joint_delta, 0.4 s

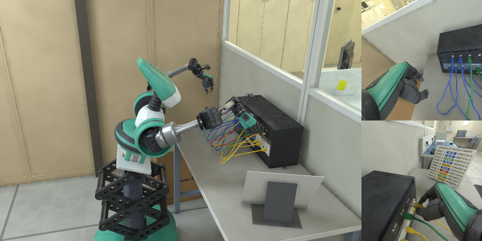R joints 134 13 -111 80 -111 100 -22, 680 -95 955, 59 -1 -81, 6 -100 6, 3, tips 16 34 125, 16 58 126, 7 45 62, -10 43 56, -22 42 51. L joints 151 79 -94 118 -100 101 -103, 491 344 1054, 14 -16 -98, -76 -65 0, 14, tips 15 -26 124, 15 -67 125, 7 -43 74, -10 -40 66, -21 -39 59. Torso joints 117. Base. Camera 18 -1687 1776, 13 90 -41, 99 -14 0

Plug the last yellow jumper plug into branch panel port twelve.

R497495501484501492481497t502513496i502488495m500500500r500500500l501500501 L500500500500500500500501t500501501i500500500m499500499r500500499l500500500 B500500500
